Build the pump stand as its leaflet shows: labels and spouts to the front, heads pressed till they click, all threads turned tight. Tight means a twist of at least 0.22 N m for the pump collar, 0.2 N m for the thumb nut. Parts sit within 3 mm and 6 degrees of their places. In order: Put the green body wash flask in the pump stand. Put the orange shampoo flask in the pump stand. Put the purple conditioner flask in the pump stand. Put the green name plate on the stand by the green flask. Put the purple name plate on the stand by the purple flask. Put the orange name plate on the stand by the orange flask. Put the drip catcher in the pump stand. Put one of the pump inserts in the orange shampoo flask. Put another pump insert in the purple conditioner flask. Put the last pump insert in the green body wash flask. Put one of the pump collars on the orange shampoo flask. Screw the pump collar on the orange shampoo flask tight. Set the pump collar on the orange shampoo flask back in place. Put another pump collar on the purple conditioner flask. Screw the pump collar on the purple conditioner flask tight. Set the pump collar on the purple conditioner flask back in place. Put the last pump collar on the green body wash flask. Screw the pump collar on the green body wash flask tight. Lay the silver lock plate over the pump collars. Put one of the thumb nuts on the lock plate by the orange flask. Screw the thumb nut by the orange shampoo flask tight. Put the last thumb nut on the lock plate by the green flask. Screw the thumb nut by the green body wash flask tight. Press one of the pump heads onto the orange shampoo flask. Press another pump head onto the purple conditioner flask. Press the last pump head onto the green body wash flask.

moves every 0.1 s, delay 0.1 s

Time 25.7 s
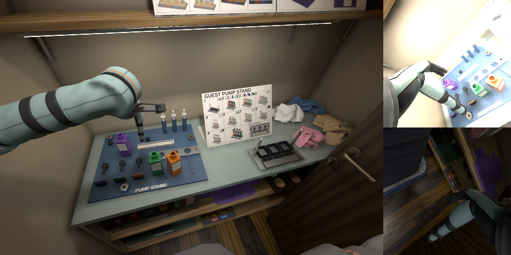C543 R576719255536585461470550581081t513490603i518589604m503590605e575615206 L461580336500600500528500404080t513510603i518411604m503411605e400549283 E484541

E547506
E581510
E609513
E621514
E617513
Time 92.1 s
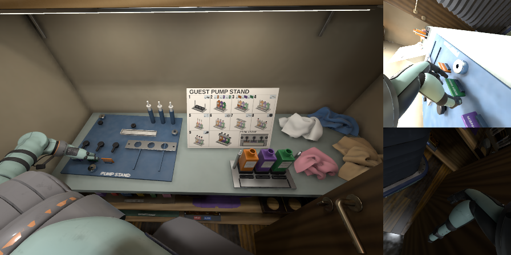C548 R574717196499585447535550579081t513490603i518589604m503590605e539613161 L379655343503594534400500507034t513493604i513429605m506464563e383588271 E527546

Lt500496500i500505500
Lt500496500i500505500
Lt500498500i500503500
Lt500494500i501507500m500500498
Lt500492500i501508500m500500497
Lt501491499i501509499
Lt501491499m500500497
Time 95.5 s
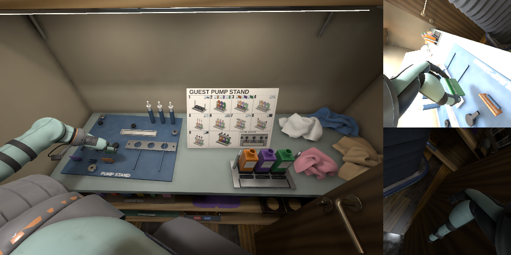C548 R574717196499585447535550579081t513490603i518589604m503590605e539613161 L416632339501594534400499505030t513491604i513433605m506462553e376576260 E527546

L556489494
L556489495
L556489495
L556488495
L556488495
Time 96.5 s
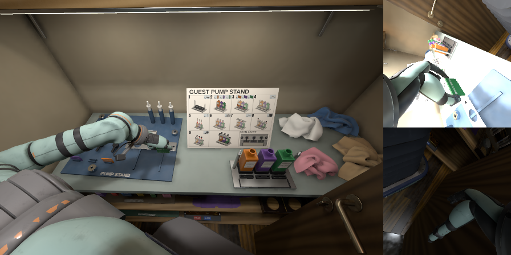C548 R574717196499585447535550579081t513490603i518589604m503590605e539613161 L475621333501594534400500504030t513491604i513433605m506462553e386582291 E527546

L556488495e542527540
L556489495500500500500e548526539
L556488494e552522536
L555488494e555518532
L555488494500500499500
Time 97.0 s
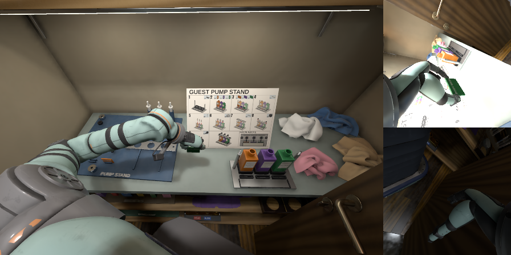C548 R574717196499585447535550579081t513490603i518589604m503590605e539613161 L505616330501594534400499504030t513491604i513433605m506462553e413595311 E527546

L555488494
L554488494
L554489494e559503514
L554489494500499499500e559501509
L554488494e558497506
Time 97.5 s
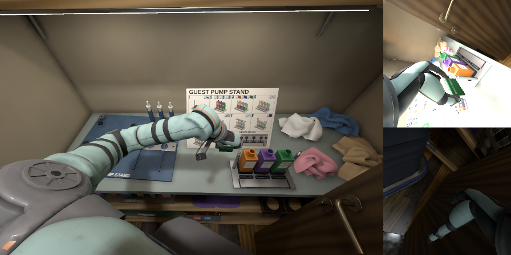C548 R573717196499585447535550579081t513490603i518589604m503590605e539613161 L535611327501594534400500503030t513491604i513433605m506462553e445597322 E527546

L554488494
L553489494
L553489494
L553489494
L553491494e547479494
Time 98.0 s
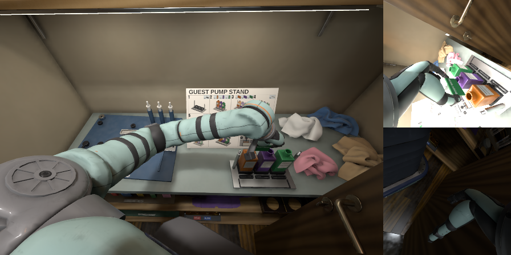C548 R573717196499585447535550579081t513490603i518589604m503590605e539613161 L565605323500594534400499503030t513491604i513433605m506462553e475590322 E527546

L553495494500499499500e543468498
L549506495e537471495
L543519497e532487486
L530534498e521504482
L518546498
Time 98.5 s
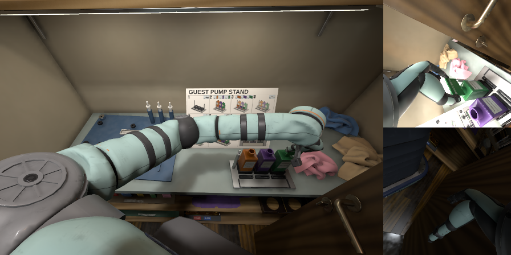C548 R573717196498585447535550579081t513490603i518589604m503590605e538613161 L589613321499594534400499502030t513491604i513433605m506462553e494580316 E527546

L507552500
L500554501
L498551501
L498546500e501511490
L497534500e502502496
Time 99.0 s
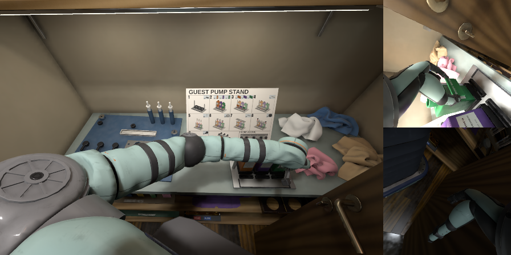C548 R573717196499585447535550579081t513490603i518589604m503590605e538613161 L592641320500594534400500502030t513491604i513433605m506462553e496589308 E527546

L497522501e502498500
L498511501e502497501
L498505500e502497501
L498501500e501498501
hold
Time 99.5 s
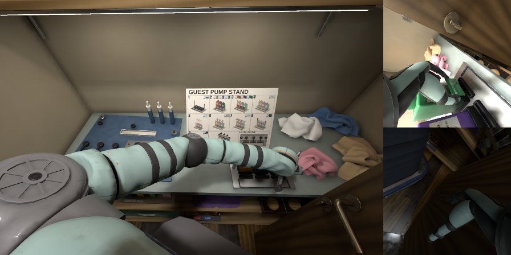C548 R573717196499585447535550579081t513490603i518589604m503590605e538613161 L591648320501594534400500502030t513491604i513433605m506462553e497588308 E527546

hold
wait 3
L497498500
hold
hold
L498499500500500499500
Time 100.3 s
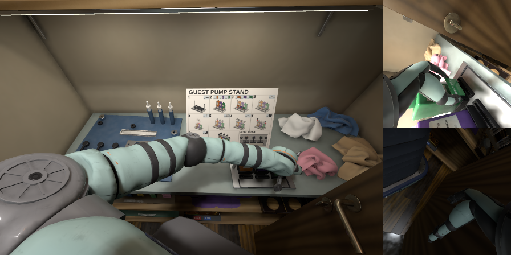C548 R573717196499585447535550579081t513490603i518589604m503590605e538613161 L591648321501594534400500502030t513491604i513433605m506462553e496588309 E527546

L498501499500500496500
L498504500501500492500
L498505500500500490500
L497505500500500491500
L497504500500500494500
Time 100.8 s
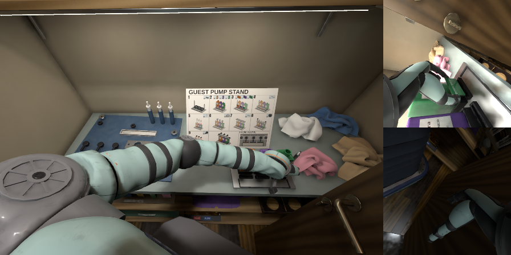C548 R573717196499585447535550579081t513490603i518589604m503590605e539613161 L591650320513593534401513502030t513491604i513433605m506462553e491593309 E527546

L498503500
L497501500
L496499499
L496499500500500501500
L496499500500500503500
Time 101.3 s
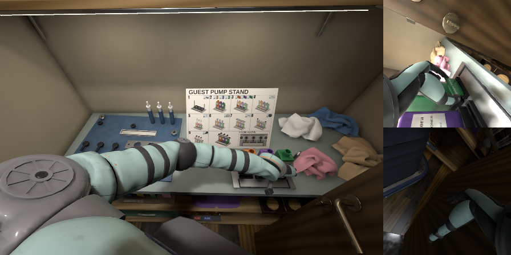C548 R573717196498585447535550579081t513490603i518589604m503590605e538613161 L590652320514593534401515502030t513490604i513432605m506462553e490594309 E527546

L499500500500500507500
L501501500500500510500
L502502500501500509500e518487495
L502503500501500506500
L500502500500500503500e510493498
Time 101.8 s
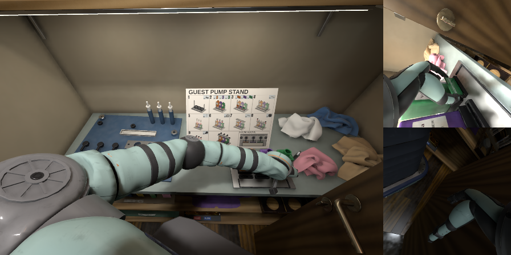C548 R573717196498585447535550579081t513490603i518589604m503590605e538613161 L590653321502594535400501502029t513489604i513431605m506462553e496589307 E527546

L499501499e506494500
L499500500
hold
hold
L499498500500499500500t500495500i500508500
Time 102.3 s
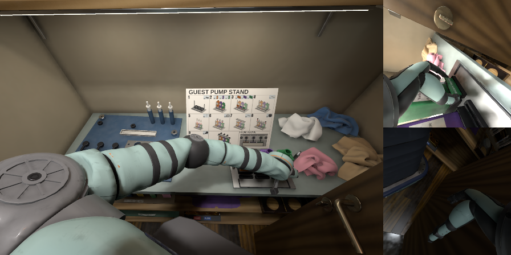C548 R573717196498585447535550579081t513490603i518589604m503590605e538613161 L591654320501594534400501502029t513489604i513431605m506462553e498588307 E527546

Lt500498500i500503500e502496501
L499498500500499500500t500501500i500499500
Li500498500e502495502
Lt500502500i500498500
Lt500502500i500498500e502495503
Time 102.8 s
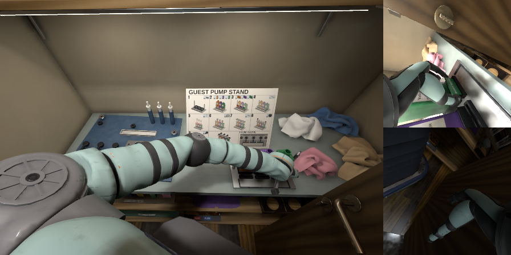C548 R573717196499585447535550579081t513490603i518589604m503590605e538613161 L591654320501594534400500500032t513491604i512429605m506462553e499586308 E527546

L498496500t500505500i500496500m500500501
L498494500500501500500m500501505
L499491499m500501506
L499490498m500501506
L499488496m500500504
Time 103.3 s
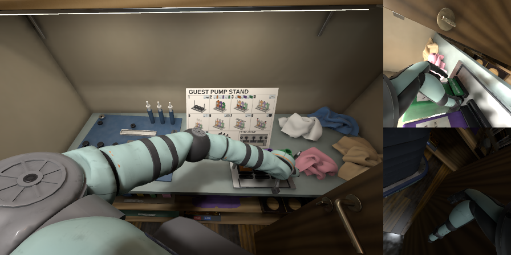C548 R573717196499585447535550579081t513490603i518589604m503590605e538613161 L591651320501594535400500501038t513496604i512425605m506464559e498583310 E527546

L499486494m500500503
L499482495
L499477498
L498466500
L497456500e495477517
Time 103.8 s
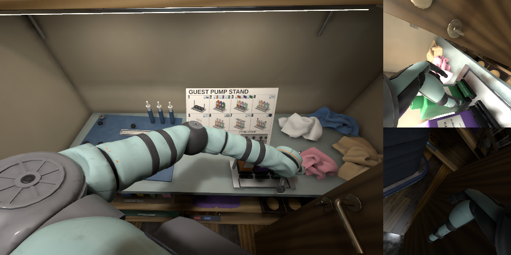C548 R573717196498585447535550579081t513490603i518589604m503590605e538613161 L590640318501594535400500501039t513496604i512425605m506464562e496579315 E527546

L492449502499498500500
L485449504497496500500
L476452506496494500500
L468457507495492500500
L460464509494490500500
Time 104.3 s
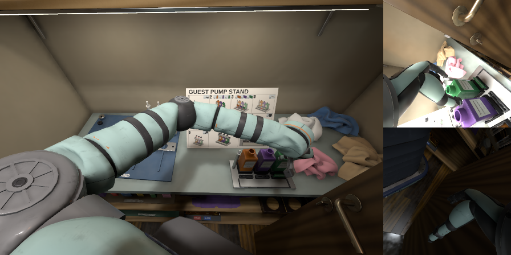C548 R573717196498585447535550579081t513490603i518589604m503590605e538613161 L581614320499596530400501493039t513496604i512425605m506464562e487567327 E527546

L455471510493489500500e464482522
L452475511492488500500
L450478511492487500500
L450480511492487499500
L450480511492487499500
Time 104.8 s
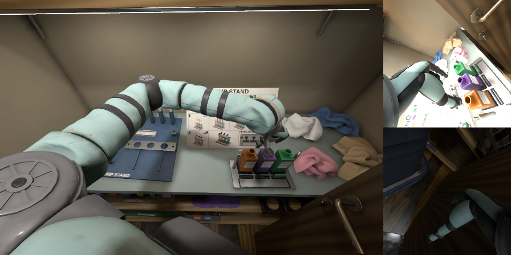C548 R573717196499585447535550579081t513490603i518589604m503590605e538613161 L556601325497599516404501471039t513496604i512425605m506464562e464559337 E527546

L450480512492487499500
L450480511493487498500
L454481510494488498500
L459484509494490499500
L470488506495492499500
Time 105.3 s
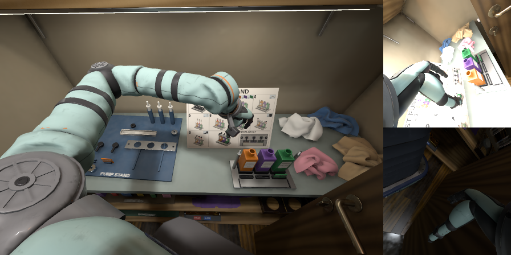C548 R573717196499585447535550579081t513490603i518589604m503590605e539613161 L531591331499600504413501451039t513496604i512425605m506464562e439551338 E527546

L482492504497495499500
L490495503498497500500
L495497501
hold
hold
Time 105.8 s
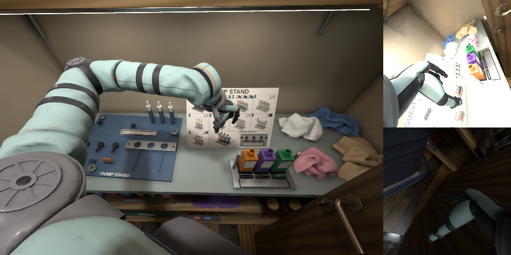C548 R573717196499585447535550579081t513490603i518589604m503590605e539613161 L525589332500600500416500446039t513496604i512425605m506464562e433549336 E527546

L500499500500499500500
hold
L499499499
L498502499499500500500
L495507499497499500500
L491513498495498501500e493514497
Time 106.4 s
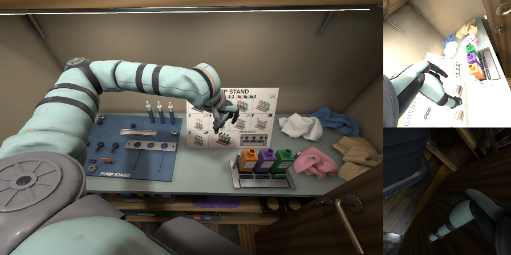C548 R573717196499585447535550579081t513490603i518589604m503590605e539613161 L524591332500600499416499445039t513496604i512425605m506464562e431549336 E527546

L487519496492498501500e489520495
L484526495490497501500e484522494
L480531493489496501500e480526491
L475534490488495501500e476528487
L471537487486494502500e473528483
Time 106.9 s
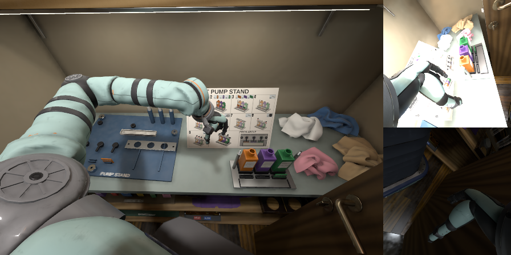C548 R573717195499585447535550579081t513490603i518589604m503590605e539613161 L516604329499598482420488442039t513496604i512425605m506464562e422562332 E527546

L467540484485493503500e470530478
L464541480485492503500e467529473
L460542475484491503500e465525469
L457541471483490504500e464521465
L454539467483490505500e463517461
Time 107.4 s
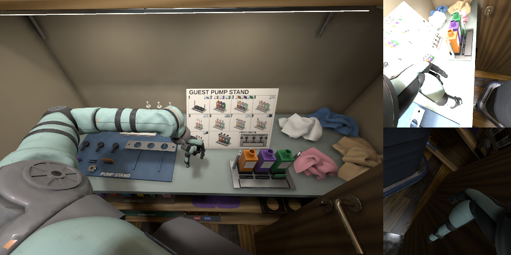C548 R574717196499585447535550579081t513490603i518589604m503590605e539613161 L496627317500589454430467437039t513496604i512425605m506464562e404577316 E527546

L452536463484490505500e464511458
L451532459484490506500e465505456
L450527455484490507500e467498455
L451522453485490508500e470492456
L453517452486491508500e474487459
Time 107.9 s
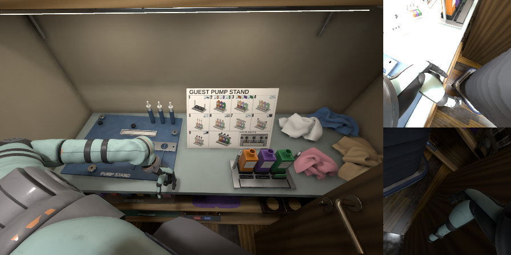C548 R574717196499585447535550579081t513490603i518589604m503590605e539613161 L469645294503571429447441439039t513496604i512425605m506464562e385578292 E527546

L455511452486492508500e477482462
L457506452487492508500e480477465
L460502453488493508500e484476468
L465498456488494508500e488477473
L469494460489495508500e491477478
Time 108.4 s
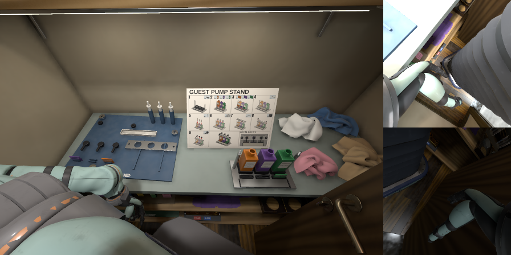C548 R574717196499585447535550579081t513490603i518589604m503590605e539613161 L446649268507553415466421448039t513496604i512425605m506464562e375566273 E527546

L473492463490496507500e493477482
L477492468491497506500e495479487
L481491473493498505500e497481491
L486491478494498504500e497485492
L490492483495498503500e500489494
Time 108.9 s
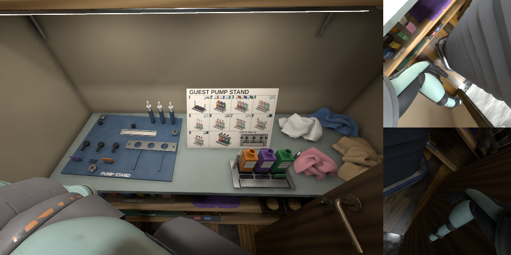C548 R574717196499585447535550579081t513490603i518589604m503590605e540614162 L432645250508540409478411460039t513496604i512425605m506464562e372555265 E527546

L493494488496499503500e499493495
L497497494e500497500
Le500499500
hold
L501498501
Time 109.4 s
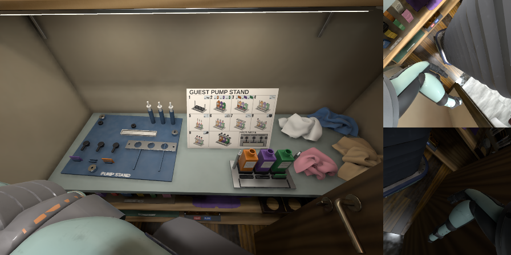C548 R574717196499585447535550579081t513490603i518589604m503590605e539613161 L429643245509536407482409463039t513496604i512425605m506464562e372552264 E527546

hold
L501499500
L500503503502500499500
L499512511506501498500
L498523521512503498500e500518483
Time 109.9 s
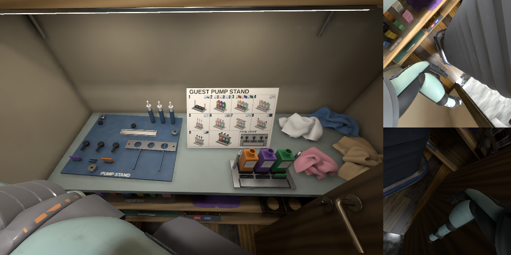C548 R574717196499585447535550579081t513490603i518589604m503590605e539613161 L429644246509538408481410461039t513496604i512425605m506464562e371554263 E527546

L495534531519504497500e501526472
L492543539524505497500e504533466
L488550543528506499500e510541462
L485553544529508503500e517548457
L484556540528509506500e526554455
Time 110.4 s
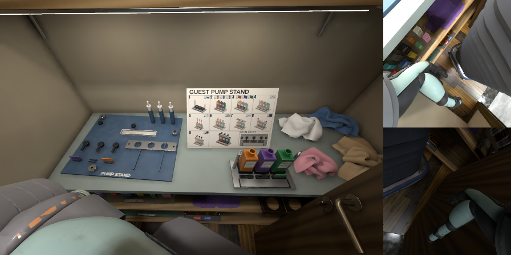C548 R574717196499585447535550579081t513490603i518589604m503590605e539614161 L424668266503571429472433432039t513496604i512425605m506464562e376574246 E527546

L486556531525510509500e536557457
L490555519520511512500e545555460
L497553508515511513500e552552465
L506549497510512513500e556546471
L515544489506513512500e556539477
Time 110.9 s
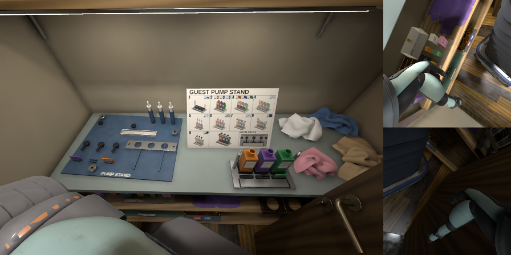C548 R574717196499585447535550579081t513490603i518589604m503590605e539614162 L418700279478589460466455417039t513496604i512425605m506464562e399602228 E527546

L522537485502513510500e553530483
L524529484500511508500e546522488
L522521486499509505500e536515492
L517513490499506503500e524509495
L509505495499503502500e512504497
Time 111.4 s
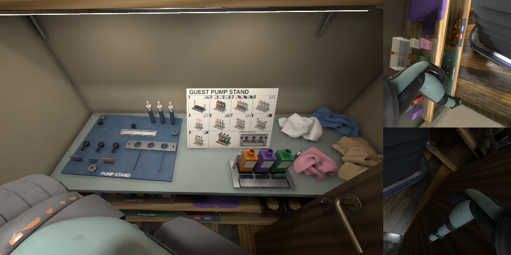C548 R574717196499585447535550579081t513490603i518589604m503590605e539613162 L428716271459585468457451424039t513496604i512425605m506464562e420613223 E527546

L503501499e504501499
Le501500500
hold
hold
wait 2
L502499501
